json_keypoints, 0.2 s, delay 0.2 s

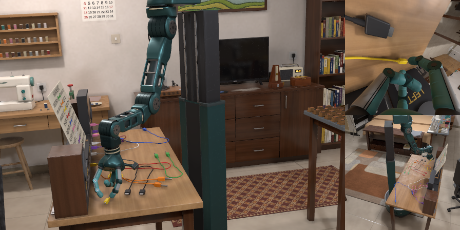R 501 234 26, 41 40 -82, 59 57 57, 35, tips 0 29 107, 21 12 152, -20 12 152. Base. Camera 1009 1493 628, -53 -82 -23, -83 55 -5
{"arm": {"points": [451.8, 185.4, 124.3, 484.5, 218.2, 10.3, 516.6, 249.5, 41.5], "thumb": [0.0, 29.3, 106.7], "index": [21.0, 12.1, 151.9], "middle": [-20.2, 11.7, 152.3]}, "base": [0.0, 0.0, 0.000]}

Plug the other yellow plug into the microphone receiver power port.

{"arm": {"points": [451.4, 184.0, 109.1, 484.3, 216.8, -4.9, 516.2, 248.0, 26.4], "thumb": [0.0, 29.2, 106.0], "index": [21.0, 11.8, 152.0], "middle": [-20.1, 11.8, 152.4]}, "base": [-0.1, -0.1, 0.000]}
